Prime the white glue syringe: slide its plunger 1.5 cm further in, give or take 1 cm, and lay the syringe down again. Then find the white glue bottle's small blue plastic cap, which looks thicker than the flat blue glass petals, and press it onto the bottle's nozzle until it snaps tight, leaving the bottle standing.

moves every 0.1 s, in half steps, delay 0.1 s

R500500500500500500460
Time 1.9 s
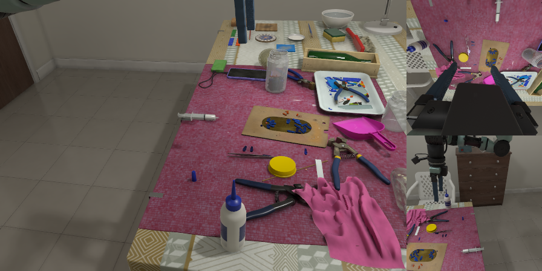C537 R522562422510599495530502595080e492508354

R499504502501494502460
R497508505501486504462
R493518511500476506500
R490528514500462508500
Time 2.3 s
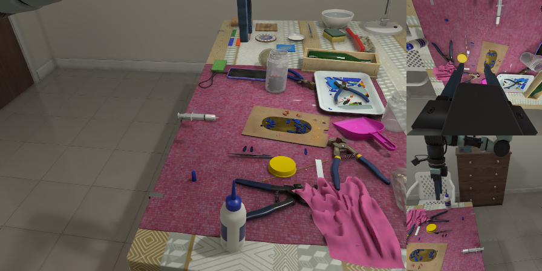C537 R521563422508600496523502597040e492509354

R485536519502446512500
R482542524503434516500
R481548527503428518500
R479550527505426517500
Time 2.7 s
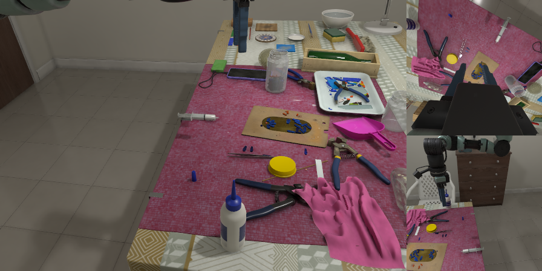C537 R518572427499600499479501598038e493515357

R479550527509426516500
R481550527512426517500
R479548527513426517500
R479548527517426514500
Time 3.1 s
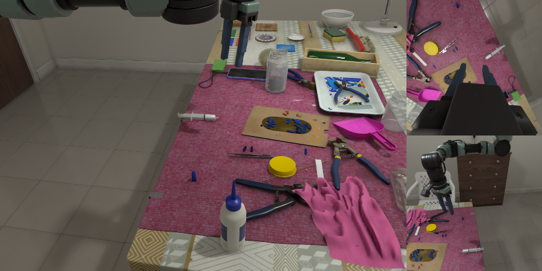C537 R513583433485599501430489570038e495523362

R481550527519428513500
R481550527521428514500
R481548527523428514500
R479548527525428513500
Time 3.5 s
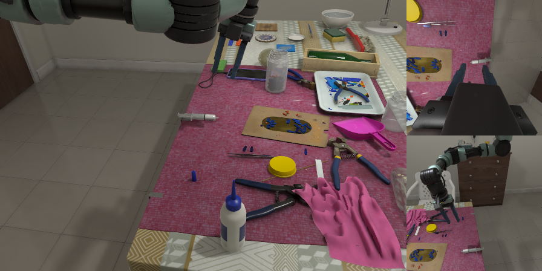C537 R509594439473596504406472520038e495532367

R479548527529428512500
R481548527531430512500
R481548527533432511500
R481548527535432510500
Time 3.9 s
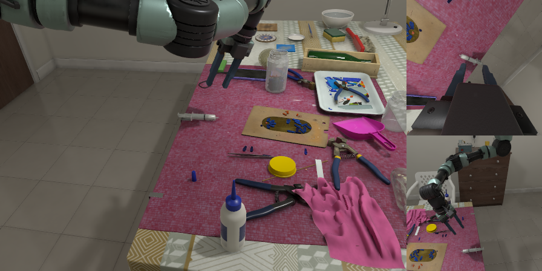C537 R504605445460592506414465462038e493540374

R481546527536432510500
R481548527538434509500
R480548523538438509500
R477548522538444509500
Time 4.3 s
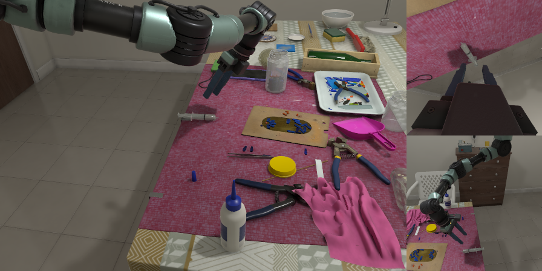C537 R500616451449586509448477418038e490547383

R478544517533452507500
R481538512526462505500
R485530507518474503500
R490520503511484501500
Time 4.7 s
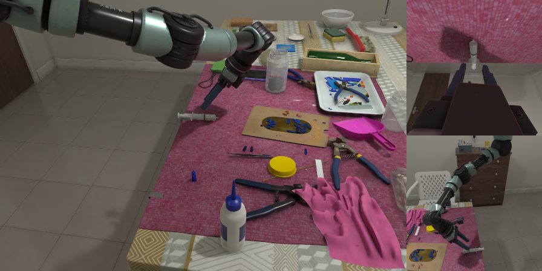C537 R495625454441580509479496402038e486552392

R496512501506492500500
hold
hold
R500502500
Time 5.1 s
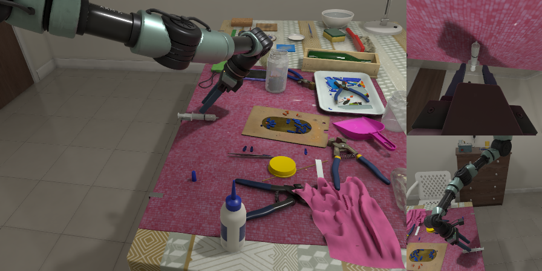C537 R494627455440580509485500401038e485554394

R494512502
R487526504
R483534505
R483536505
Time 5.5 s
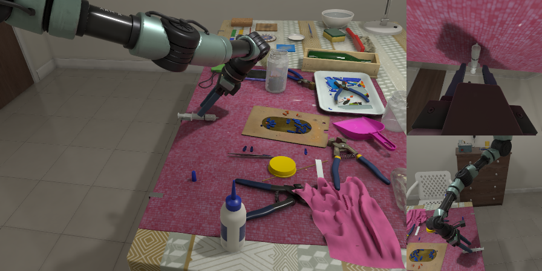C537 R492631455441580509484500401038e484555395

R487528504
R492514500
R496504501
R498502501
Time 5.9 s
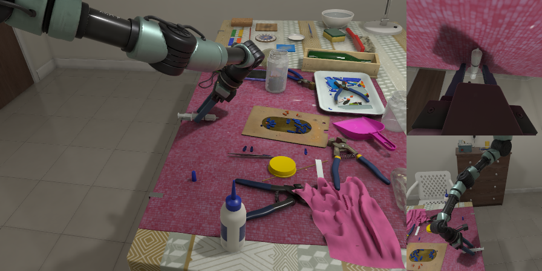C537 R490636456441580509485500401038e482557396

R500500500500500500462
hold
hold
hold
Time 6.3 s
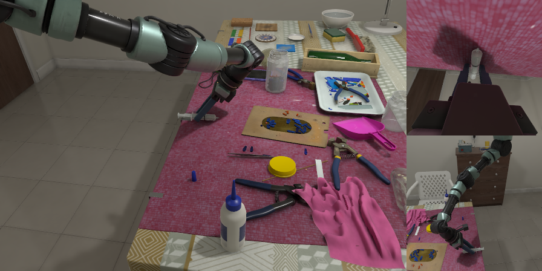C537 R489636456441580509485500401018e482558396

hold
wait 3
R500492500498500494500
R500484500498500488500
R502476499499500482500
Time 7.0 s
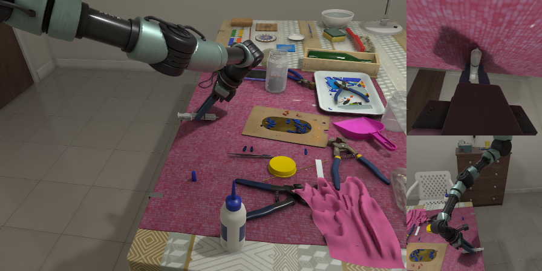C537 R489635456442581509484499401017e483557395

R502472499497500476500
R502474499495500470500
R500480500494500466500
R502482499494500466500e512482478
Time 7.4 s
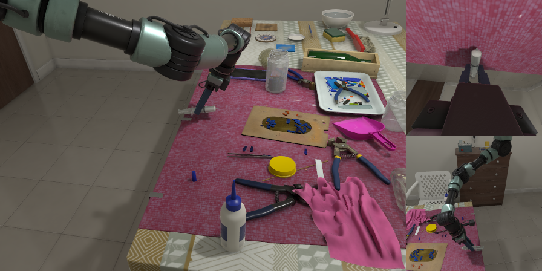C537 R490630456458591507484500401017e487555384

R502484499494500466500e508484485
R502486499494500466500
R502486499493500464500
R502488499493500464500
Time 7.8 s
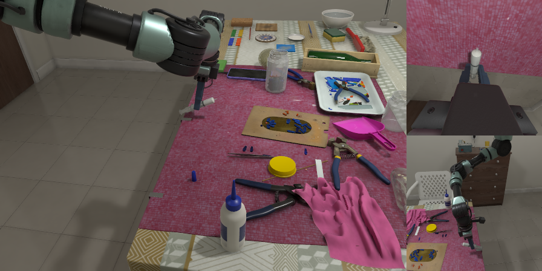C537 R490626456484599502484500401017e489550381

R502488499493500464500
R502488499494500466500
R504488499494498466500
R504490499493498464500
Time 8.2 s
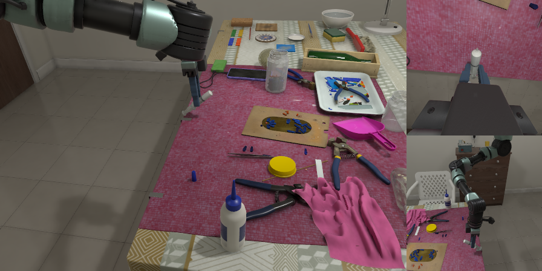C537 R491623456511599498484500401017e491545384

R504492499495500464500
R504494501495500464500e493498533
R502494499493500464500
R500494500494500466500
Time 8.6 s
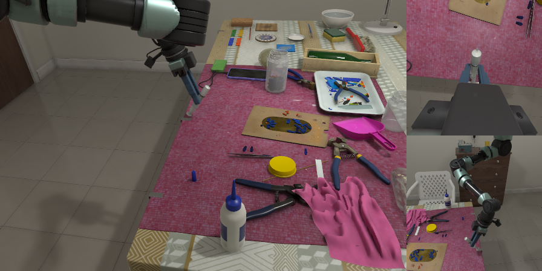C537 R492622455538592494484500401017e490543390

R502496499494500466500
R504498499493500464500e482494551
R504498499493500464500e478488559
R504498499496500466500e474486560
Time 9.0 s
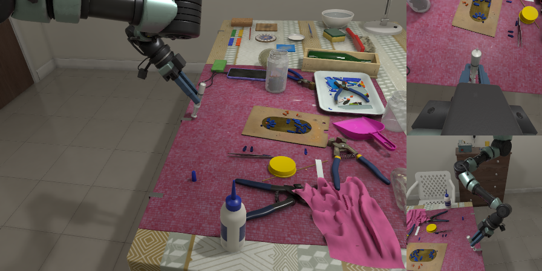C537 R492621455561578490484499401017e487542401

R502500499497500470500e471492557
R502500501495500476500
R500500500498500486500
R500500500500500494500
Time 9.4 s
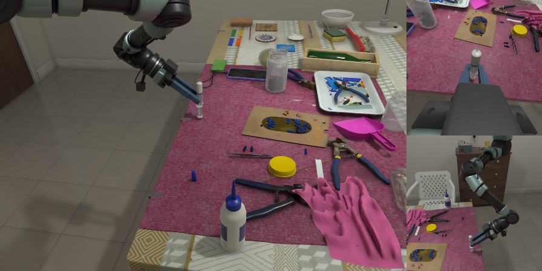C537 R493621455578562487484500401017e481541413

R500500500
hold
hold
R500508500
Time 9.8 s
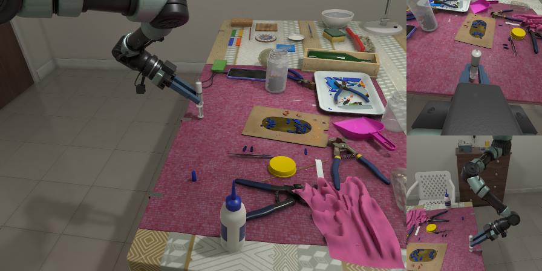C537 R493621455580559488484500401017e480541413

R500514500
R500516500
R500518500
R500516500
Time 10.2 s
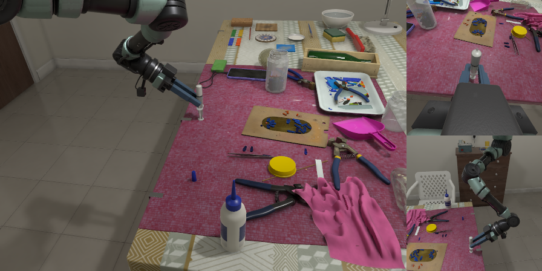C537 R493623455580559487484500401017e480543414

R500518500
R500516500
R500514500
hold
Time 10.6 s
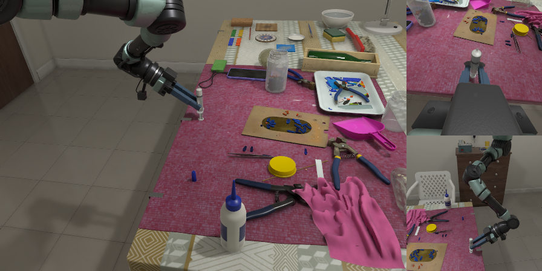C537 R493626455580559487484500401017e479544414

hold
hold
R500494500
R500484500
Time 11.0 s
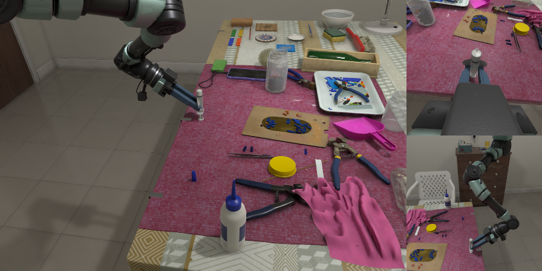C537 R493627455580559487484500401017e479545414

R500474500500502506500
R499470498500502513500
R500480500502500520500
R498492501504500528500
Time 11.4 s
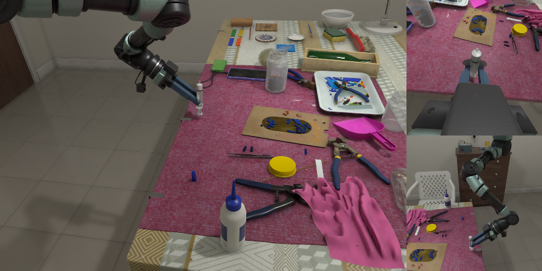C537 R493621455575565487484499401017e481540412

R498498499506500534500
R496500501507500536500
R496502501505500536500
R498506501505500536500e520498450
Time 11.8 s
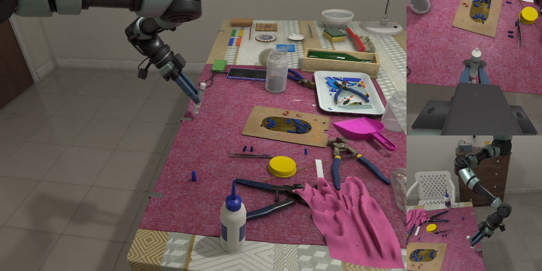C537 R492621455556582491484500401017e488536403

R498506501507500536500
R498506499507502536500
R496506499505500536500
R496508501505500536500
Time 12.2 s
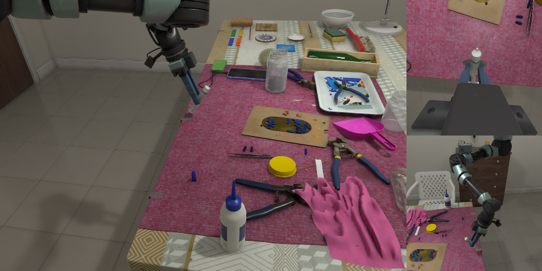C537 R491622455531595494484499401017e492535392

R498510501507500536500
R498512501507500536500
R498512501506500534500
R496512501506500534500
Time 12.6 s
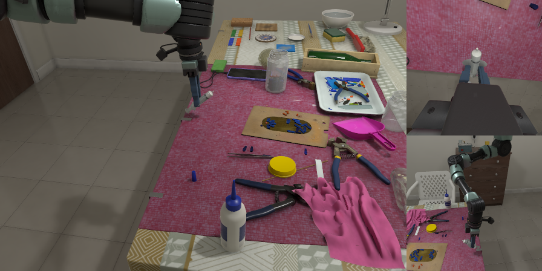C537 R491624456504600499484499401017e493538385

R496514501507500536500
R498514501507502536500
R498516501504502534500
R498518501504500534500
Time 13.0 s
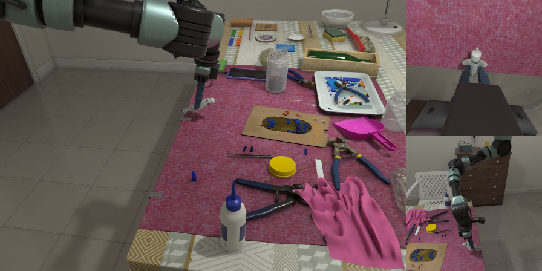C537 R490627456477597503483500401017e492544382

R496518501506500534500
R498518501506500534500
R498518501505500532500
R498518501505500530500
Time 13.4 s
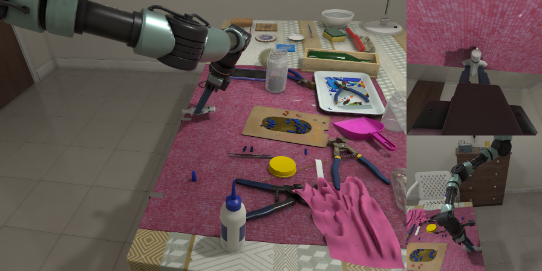C537 R490631456452587507484499401017e488551386

R500520500504500520500
R500520500501500510500
R499516498
R500510500500500500515
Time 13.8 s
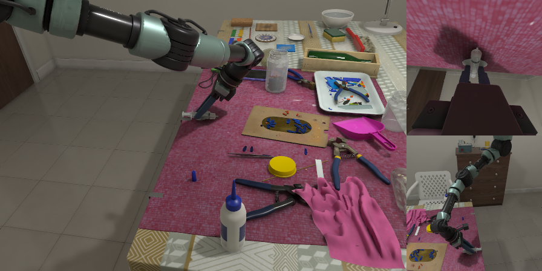C537 R489635456440580509484499401017e484555395

R502504499
hold
hold
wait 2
R500496500
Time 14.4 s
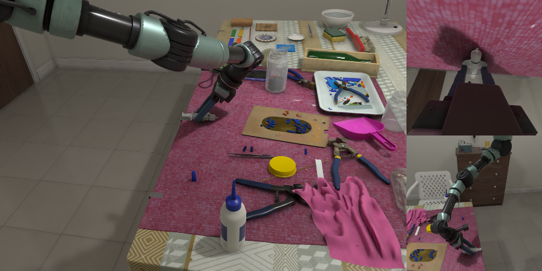C537 R489636456441580509484499401032e483556396

R500484500e498486501
R500468500e497468503
R500456500e499456502
R500450500e503454495
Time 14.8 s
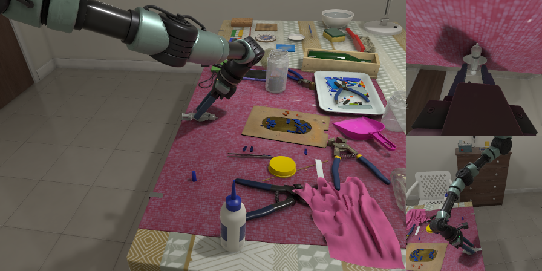C537 R489632456441580509484499401032e483552396

R500448500e505454494
R500452500e503456497
R500458500e502458499
R500462500e499462502
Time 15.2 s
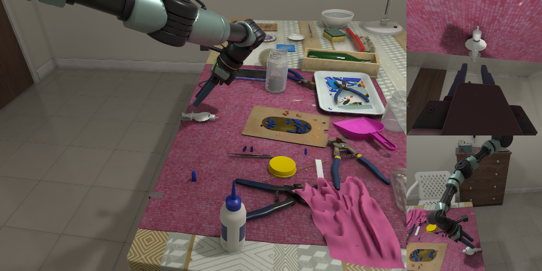C537 R489621456441580509484499401032e484542395

R500466500e495462506
R498478501e495468510
hold
R500500500
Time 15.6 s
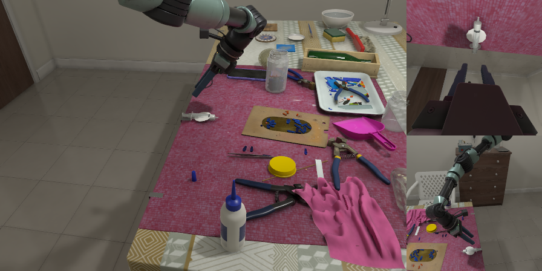C537 R489614456441580509484499401032e483533396

hold
hold
hold
R500502492496502495497
